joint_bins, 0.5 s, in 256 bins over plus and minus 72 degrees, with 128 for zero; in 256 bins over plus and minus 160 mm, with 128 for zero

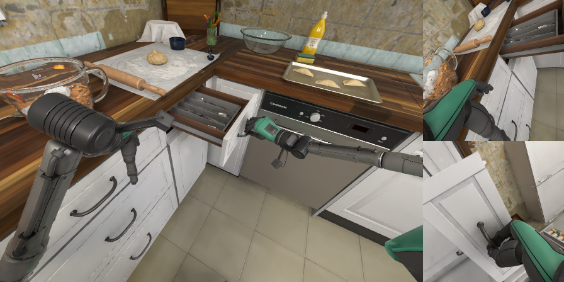R joints 71 72 -95 84 58 27 2, 624 -362 2, 71 12 -69, 53 54 65, 0, tips 15 44 123, 21 51 125, 8 50 124, -13 58 122, -28 49 109. L joints 43 12 -35 127 7 -115 39, 470 59 129, 0 0 -100, -100 0 0, 96, tips 15 12 123, 21 -106 124, 4 -106 125, -13 -107 122, -28 -104 102. Torso joints 185. Camera 171 -28 458, 67 -25 -70, -30 -95 6

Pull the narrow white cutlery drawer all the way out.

129 94 139 104 134 113 119 0 128 128 128 128 128 128 128 128 128 128 128 128 128 128 128 128 128 128 128 128 128 128 255 128 128 128 128 128 128 128 128 128 128 128 128 128 128 128 128
